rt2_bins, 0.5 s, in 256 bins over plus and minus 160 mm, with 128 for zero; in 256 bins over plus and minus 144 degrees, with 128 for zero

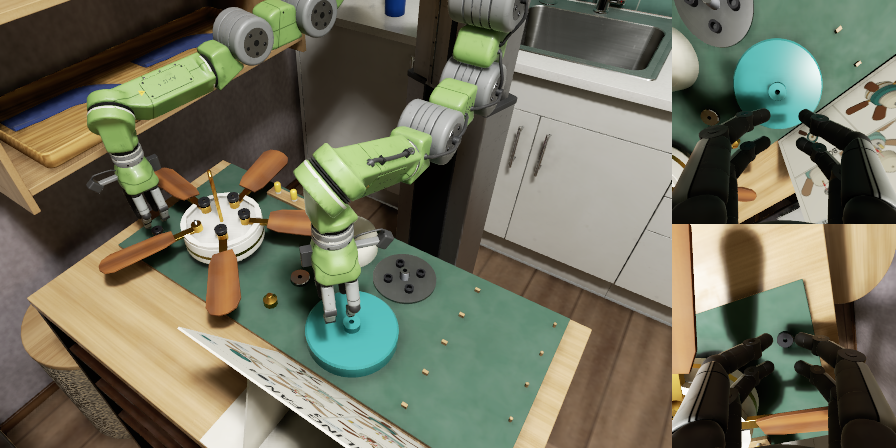R 687 -130 68, 0 0 -100, 5 -100 0, 24, tips 18 -20 147, 18 20 146, -18 20 146, -18 -20 147. L 534 350 139, 0 0 -100, 40 92 0, 31, tips 19 23 146, 18 -23 147, -18 -24 147, -18 23 146. Base. Camera 812 760 786, -41 -59 -69, -81 59 -3

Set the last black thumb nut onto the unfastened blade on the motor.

0 128 128 121 128 128 128 207 128 128 128 128 128 128 128 128 128 128 128 128 128 128 128 128 128 128 192 128 128 128 128 128 128 128 128 128 128 128 128 128 128 128
